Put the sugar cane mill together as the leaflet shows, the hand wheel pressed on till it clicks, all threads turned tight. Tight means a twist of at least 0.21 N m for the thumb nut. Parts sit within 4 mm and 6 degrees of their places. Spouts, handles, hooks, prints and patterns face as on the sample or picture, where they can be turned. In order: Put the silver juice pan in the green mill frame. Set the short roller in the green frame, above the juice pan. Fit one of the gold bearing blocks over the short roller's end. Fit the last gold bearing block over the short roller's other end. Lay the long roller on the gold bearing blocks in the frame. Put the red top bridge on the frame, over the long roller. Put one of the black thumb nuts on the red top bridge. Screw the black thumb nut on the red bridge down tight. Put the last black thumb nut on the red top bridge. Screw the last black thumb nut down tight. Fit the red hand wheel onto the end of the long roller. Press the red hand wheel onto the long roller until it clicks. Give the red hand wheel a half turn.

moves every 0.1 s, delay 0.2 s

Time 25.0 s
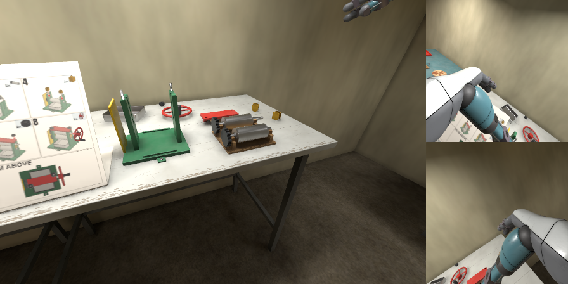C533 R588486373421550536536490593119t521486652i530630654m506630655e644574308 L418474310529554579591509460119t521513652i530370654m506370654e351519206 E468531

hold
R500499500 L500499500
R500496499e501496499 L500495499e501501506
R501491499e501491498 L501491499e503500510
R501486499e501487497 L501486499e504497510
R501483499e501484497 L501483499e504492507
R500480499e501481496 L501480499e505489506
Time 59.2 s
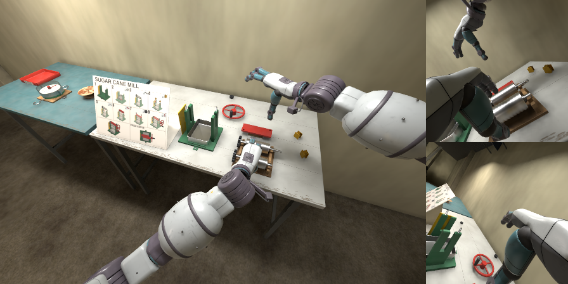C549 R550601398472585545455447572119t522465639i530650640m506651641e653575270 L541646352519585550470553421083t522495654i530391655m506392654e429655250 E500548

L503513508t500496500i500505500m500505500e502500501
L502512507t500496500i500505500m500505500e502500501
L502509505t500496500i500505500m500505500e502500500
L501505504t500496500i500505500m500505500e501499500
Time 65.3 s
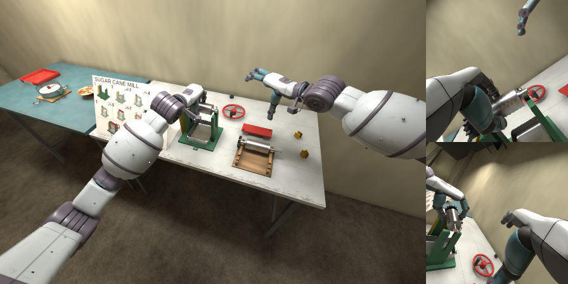C550 R550601398472585545455447572119t522465639i530650640m506651641e653575269 L485617408513585551468552421043t522479653i530416654m506415654e399630280 E500548

L501502496
L503500496
L502499497499500497500
L500501498498500495500
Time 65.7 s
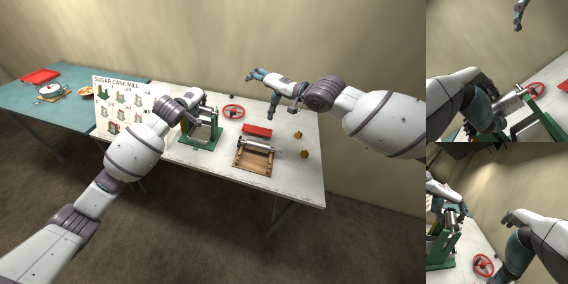C550 R550601398472585545455447572119t522465639i530650640m506651641e653575269 L485620407512585552467552421043t522479653i530416654m506415654e399631279 E500548

L499503498498500495500
L499504498
L499509498
L499516498499500499500
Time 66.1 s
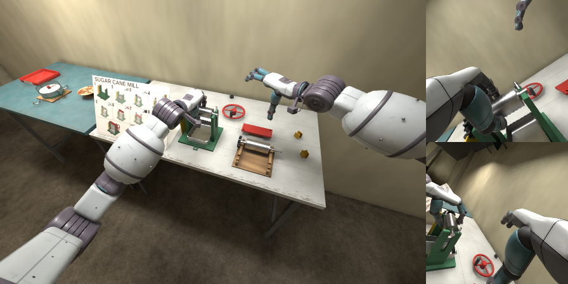C550 R550601398472585545455447572119t522465639i530650640m506651641e653575269 L485623407516585550470552420043t522479653i530416654m506415654e399632277 E500548

L499522498
L500521498e500506491
L500519497e500505492
L500516497e500504493
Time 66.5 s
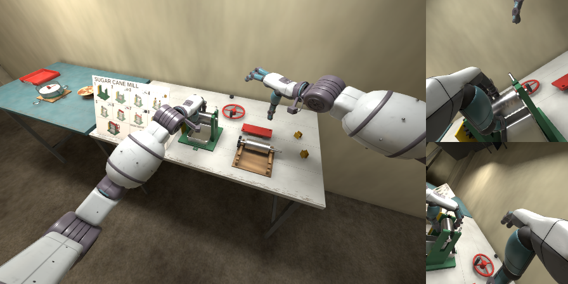C550 R550601398472585545455447572119t522465639i530650640m506651641e653575269 L485631408517585549471552420043t522479653i530416654m506415654e400635274 E500548

L500510498e501503494
L499507498e500502496
L499504498e500502497
L499502497e499502498
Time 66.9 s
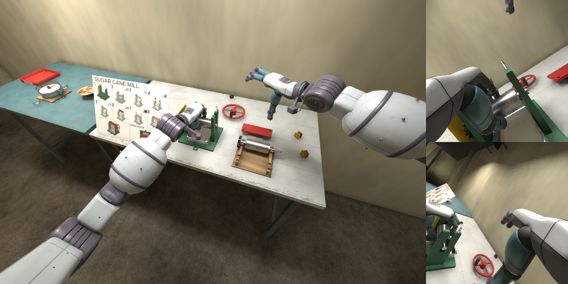C550 R550601398472585545455447572119t522465639i530650640m506651641e653575269 L485640408517585549471552420043t522479653i530416654m506415654e401637271 E500548

L500498498e499500499
Le499499500
hold
hold
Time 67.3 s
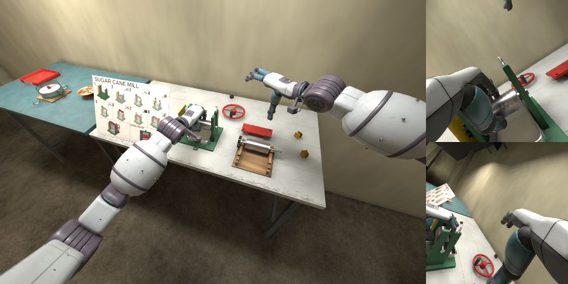C550 R550601398472585545455447572119t522465639i530650640m506651641e653575270 L485642408517585549471552420043t522479653i530416654m506415654e401638270 E500548

L500496498
Rt500501501i500499502
Rt500504504i501495506m501497503
Rt502510508i502488510m502490508
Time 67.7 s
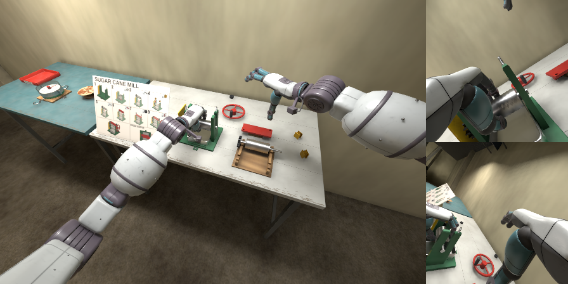C550 R550601398472585545455447572119t522465640i530650640m506651641e653575270 L485642408517585549471552420043t522478653i530416654m506415654e401638271 E500548

Rt500516509i503485510m503484511
Rt502516508i503485508m502483510
Rt502511505
Rt501505502m501494503
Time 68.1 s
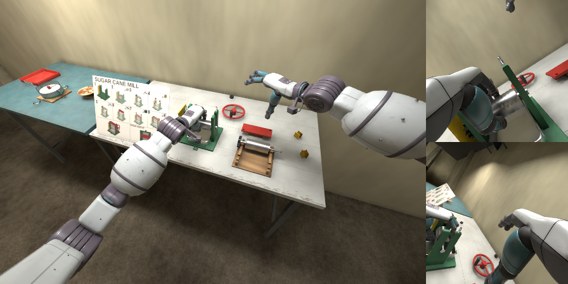C550 R550601398472585545455447572119t522478648i533637650m508639650e653575270 L485642408517585549471552420043t522478653i530416654m506415654e401638271 E500548

Rt498502501i500498501
hold
hold
hold
R502500499500498499500t500507501i500495501m500498500 L500501499t502469493i499518495m500509497
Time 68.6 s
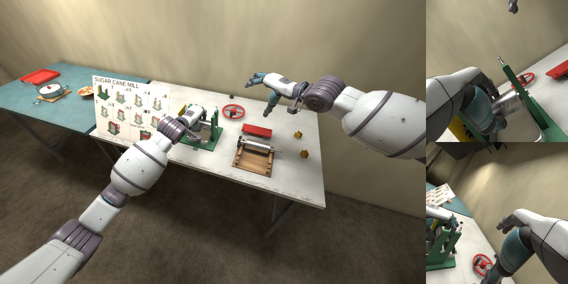C550 R550601398472585545455447572119t522486652i534630654m509630654e653575270 L485642408517585549471552420043t522478653i530416654m506415654e401638271 E500548

R506503499501496498500t500510502i500492501m500494500 Lt501489499i500506499m500503499
R512506500501493496500t499512501i500490501m500491500 Lt500501500i500499500m500499500
R517510501501490495500t499511500i500490500m500490500
R520511502502489495500t500511500i500490500m500489500 L500500499t500501500
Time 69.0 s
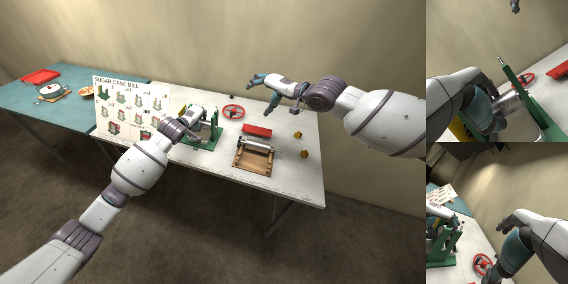C549 R552602398472585544450448569107t522495653i534621655m509624654e654572270 L485642408517585549471552420045t521480654i530414655m506414654e401638271 E500548

R522512503502489494500t500511500i500490500m500489500 Li500500499m500499500
R522512503502488494500t500511500i500489500m500489500e501503497 L500498499t500503500i500498500m500498500
R525512503502486493500t500506500i500489500m500489500e498516497 L499495497t500504500i500493500m500492500
R527516501502484492500t500504500i500496500m500495500 L498492495i500488500m500489499
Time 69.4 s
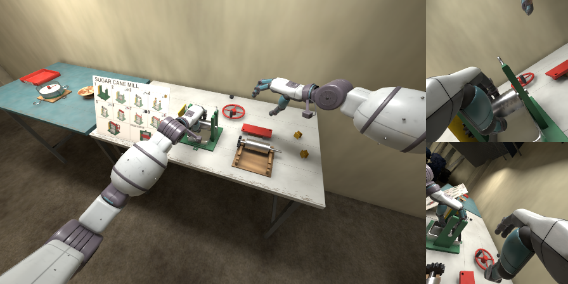C549 R559607399472586542437450560083t521507653i534610655m509612654e656566269 L485642408517585549471552420048t521481653i530412654m506412655e401638271 E500548

R529516502502483491500t500503500i500497500m500495500 L497484491t500505500i500488501m500488500
R530517502503482491500t500502500m500499500 L495475487501500500500t500502500i500493500m500493500
R530518503503481491500t501514499i499492499m500492499 L494468483
R530519502503481491500t500501500i500499500m500498500 L493467481t500499500e483491499
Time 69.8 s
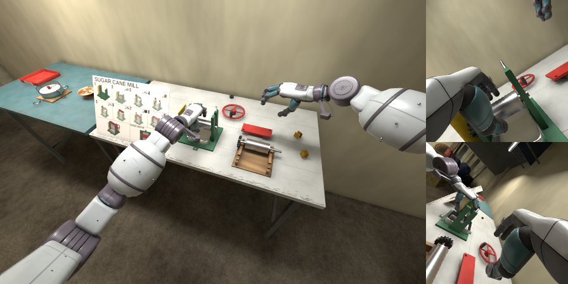C549 R570612399472588538421457543070t521513653i534603655m509604654e654572268 L484638405517585549471552420065t521486654i530400655m506400654e399638270 E500548

R530518503502482491500 L492463481i499499500e481488501
R531518503502482490500 L489462482499501500500e480486502
R531518503502482490500 L483460485499502500500
R531519503502481490500 L477458490500503500500
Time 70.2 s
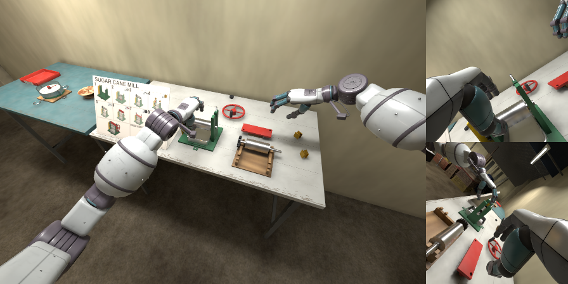C549 R584621400473590534407467516065t521516653i533601655m509601654e650578273 L481622397517585550471553420066t521485653i530399654m506399654e392634270 E500548

R530520503502482490500 L469457496500504500500
R530519503503482489500e487496521 L462458500500505500500
R530518503503482489500e487493522 L454464504499506499500
R531518502502482489500 L448473505499507499500
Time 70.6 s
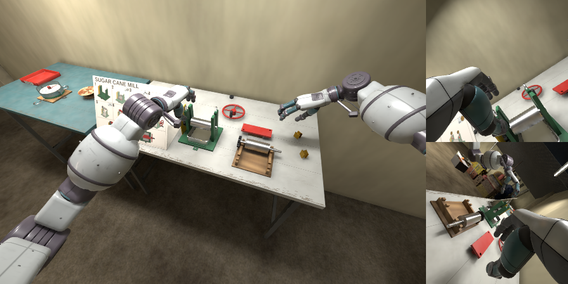C549 R594628400475592532403476493066t521515653i534601655m509601654e646579279 L471608394519585549467553422066t521485654i530399655m506399654e383627271 E500548

R530520502502482489500 L443484506500506499500
R530518503502482489500 L441492506500506499500
R526516502502484490500 L441498506500506499500
R522513502501487491500 L443499506500506499500
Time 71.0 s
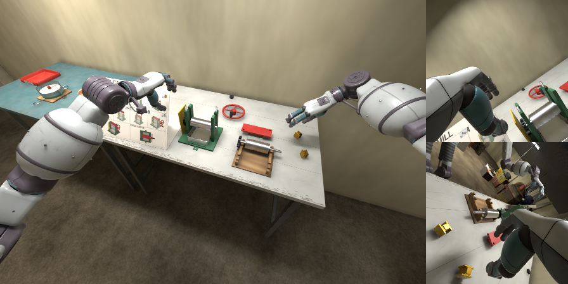C549 R608636401480593530407491465066t521515653i534601655m509601654e639577289 L448598396524585547460553425066t521485654i529399655m506399654e361609266 E500548

R516509501501491493500 L450500505500505499500
R510505502501495495500 L459502504500504500500
R505503501500498497500 L473505503
L485507502500501500500
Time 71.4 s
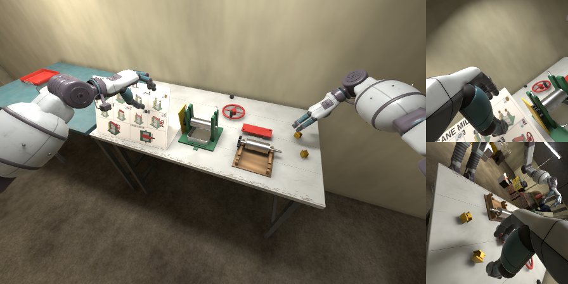C549 R615640401483594529412499452066t521515653i534601655m509601654e635576294 L428598398528585545455553428066t521485654i529399655m506399654e350597259 E500548

L495506500
hold
hold
hold
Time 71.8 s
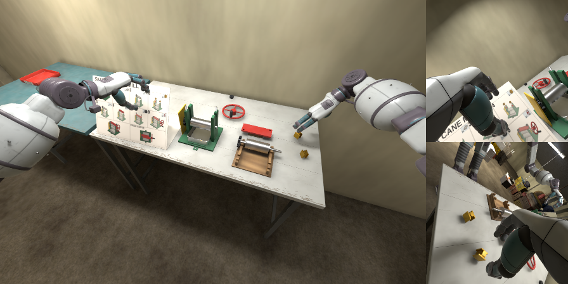C550 R616640401484595528413500451066t521515653i534601655m509601654e634576294 L424600399528585545454553429066t521485654i529399655m506399654e348596257 E500548

hold
hold
L500501501
L500502502
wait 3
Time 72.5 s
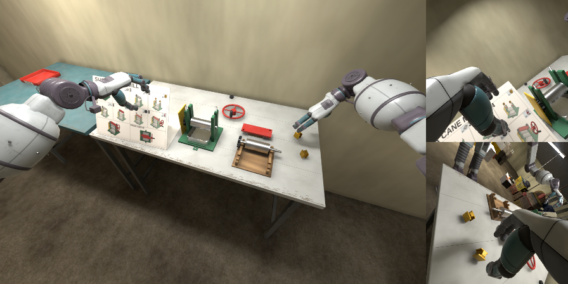C549 R616641401484595528413500451066t521515653i534601655m509601654e634576294 L424601399528585545454553429066t521485654i529399655m506399654e348597258 E500548

R501503500t500502500i500497500m500497500
R501508500t500504500i500495500m500495500
R501516499500501500500t500504500
R501521500500502500500t500504500i500495500m500495500
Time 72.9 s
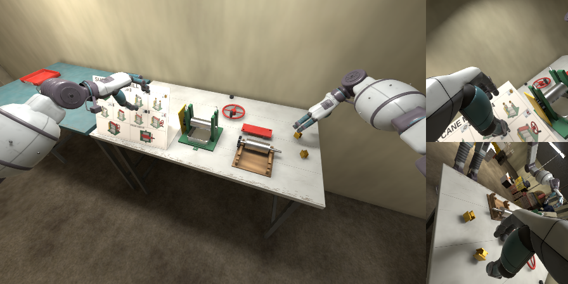C549 R616641401484595528413500452064t521516653i534600655m509600654e634576294 L424601399528585545455553429066t521485654i529399655m506399654e348597258 E500548

R501523501t500504500i500495500m500495500
R500520502t500504500i500494500m500495500e495505503
R498518502t500504500i500494500m500495500e495504503
R498515503t500504500i500494500m500495500e493503504 L500500500
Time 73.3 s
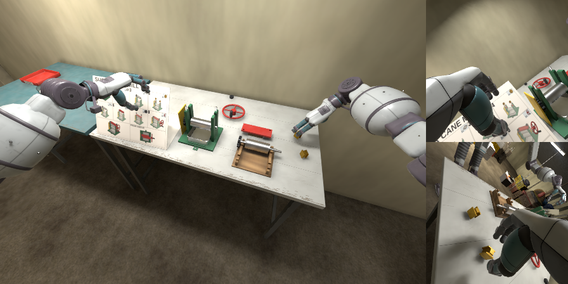C549 R616649401484595529412500453052t521521653i534593655m509594654e632579295 L424601399528585545454553429066t521485654i529399655m506399654e348597258 E500548

R498512503t500504500i500494500m500495500
R499509503t500504500i500494500m500495500
Rt500504500i500494500m500495500
Rt500505500i500494500m500495500
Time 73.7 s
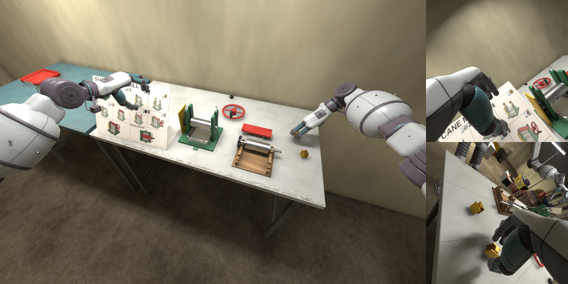C549 R616655402484595528412500453040t522526653i534585655m509587654e629581297 L424600399528585545454553429066t521485654i529399655m506399654e348597258 E500548

Rt500505500i500494500m500495500
R500500500t500505500i500494500m500495500
Rt500505500i500494500m500495500
Rt500505500i500499500m500495500
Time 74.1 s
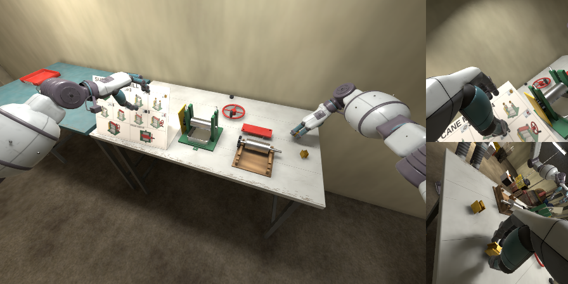C549 R615656402485595529412500453029t522530653i534578655m509581654e629581297 L424600399528585545454553429066t521485654i529399655m506399654e348597258 E500548

Rt500505500m500495500
Rt499501500m500495500
Rt500503499i500497499m500499499
Rt500510497i499493498m500497498
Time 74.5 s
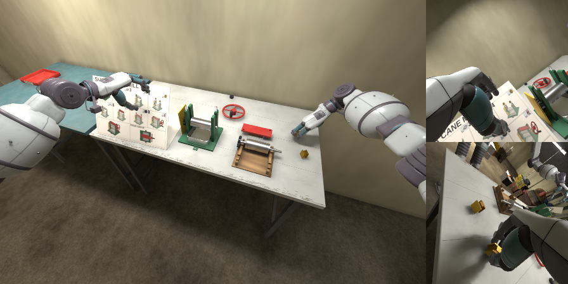C549 R615656402485595529412500453020t522535654i534576655m509575655e629581297 L424600399528585545454553429066t521485654i529399655m506399654e348597258 E500548

R500500500500501500500t501517495i499490497m499495497
Rt501518495m499493497
Ri499491497m499492497
hold
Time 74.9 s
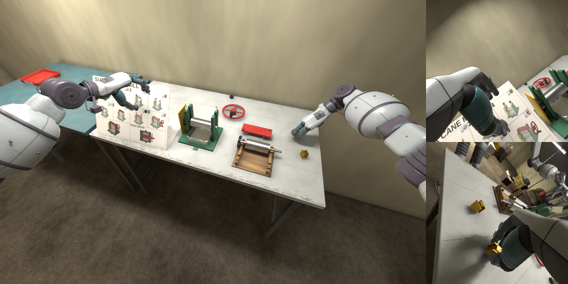C550 R615656402485595529411500454017t521537653i534574655m509575654e629581297 L424600399528585545454553429066t521485654i529399655m506399654e348597258 E500548

R500497500
R500493500
R498484500
R495474500500501500500
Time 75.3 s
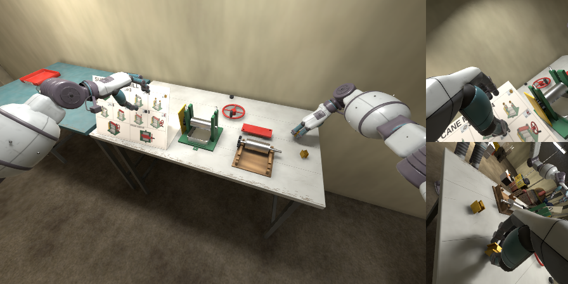C549 R615655402485595529411500454017t521537653i534574654m509575654e629581297 L424600399528585545454553429066t521485654i529399655m506399654e348597258 E500548

R485466500500503500500
R471464499500506500500
R458466498500509501500e518492484
R451468498500511501500e516493486
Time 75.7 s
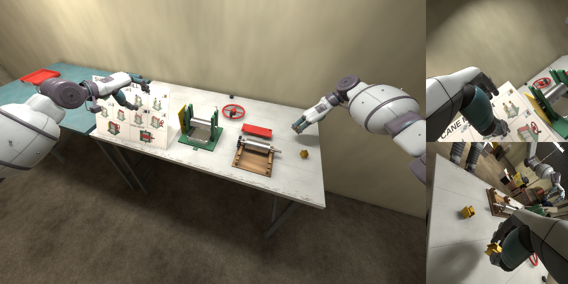C550 R611645403486595529410500456017t521537653i534574654m509575654e633578295 L424600399528585545454553429066t521485654i529399655m506399654e348597258 E500548

R448469498500512501500e512493490
R447470499500512501500e508495494
R448469499500511501500e505494497
R447471499500511501500e502494500
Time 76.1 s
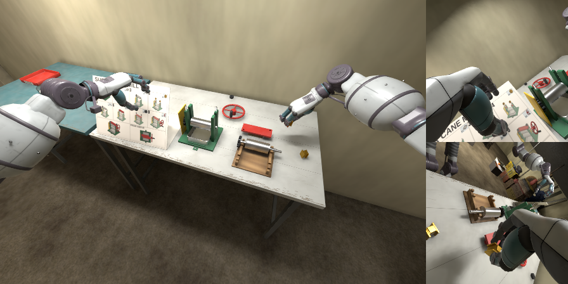C549 R590631402492595531404501473017t521537653i534574654m509575654e640575289 L424600399528585545455553429066t521485654i529399655m506399654e348597258 E500548

R446471499501511501500e500493503
R446473499501512501500e497493505
R446474499500512502500t503517495i498491497e494494509
R445475499500511502500e491493512
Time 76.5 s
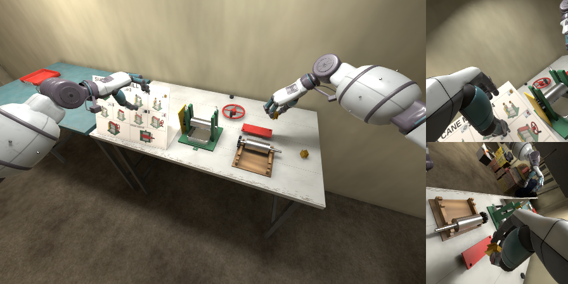C549 R569620402498595532401501489017t521537653i534574654m509575654e640572290 L424601399528585545454553429066t521485654i529399655m506399654e348597258 E500548

R444479498500511501500e489494515
R444479499500511500500e486493517
R443480499500511501500e483494519
R443481499501511501500e480493520
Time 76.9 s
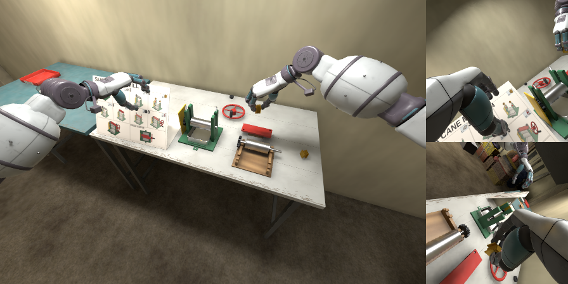C549 R547611402502595532400501505017t522537653i534574654m509575654e635569296 L424601399528585545454553428066t521485654i529399655m506399654e348597258 E500548

R442484498501512501500e478494522
R443484498500512500500e474493524
R445486498500511500500e472494524
R448485499500510500500e471493522
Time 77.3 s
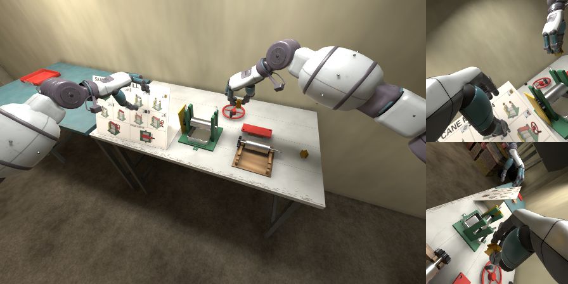C549 R527605402507595532402500520017t522537653i534574654m509575654e629567303 L424600399528585545454553429066t521485654i529399655m506399654e348597258 E500548

R457494499500508501500e475498518
R469504499500506501500e481503512
R482513499
R492513500501501500500
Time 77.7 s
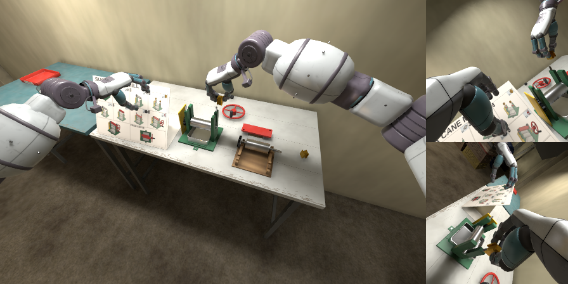C549 R507602402511595530406500533017t522537653i534574655m509575654e616565313 L424601399528585545455553428066t521485654i529399655m506399654e349597258 E500548

R498510500
hold
hold
hold
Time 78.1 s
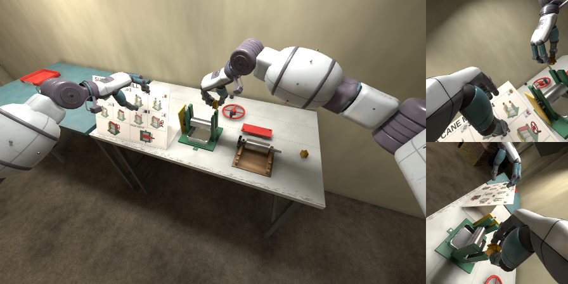C550 R505606402511595531406500534017t522537653i534574654m509575654e614567313 L424601399528585545454553429066t521485654i529399655m506399654e348597258 E500548

hold
R500503500500501501500
R500507500
R500512499500500501500
R499513499500500502500
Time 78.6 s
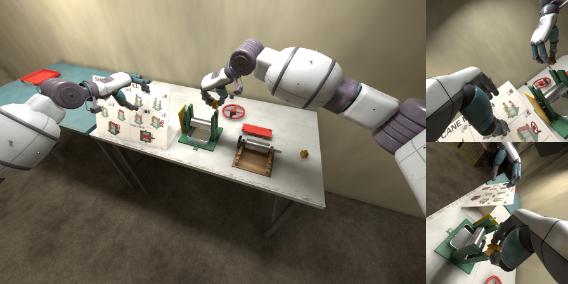C549 R505607402511595531406499535017t522537653i534574654m509575654e614568313 L424601399528585545455553429066t521485654i529399655m506399654e348597258 E500548

R499514499
R499511500
R499510500
R499510500
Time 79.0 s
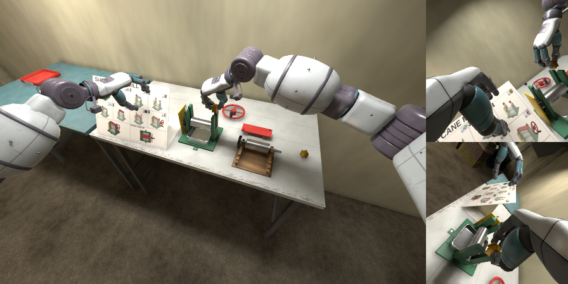C549 R504612402509595531406498535017t522537653i534574654m509575654e614571312 L424601399528585545454553429066t521485654i529399655m506399654e348597258 E500548

R500512500
R500514500
R500520499e501507497
R500525499e500509497
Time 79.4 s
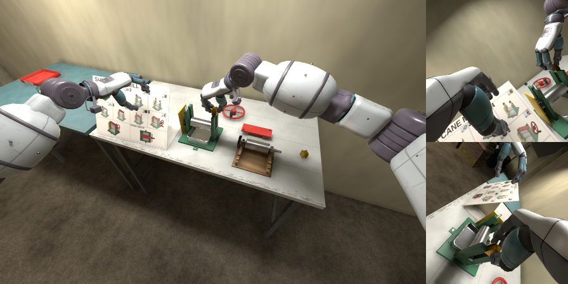C549 R504616402509595531406498535017t522537653i534574655m509575654e614573312 L424601399528585545454553429066t521485654i529399655m506399654e348597258 E500548

R500527499e500511497
R500524500e499511497
R500518500e499508497
R500512500e500506497
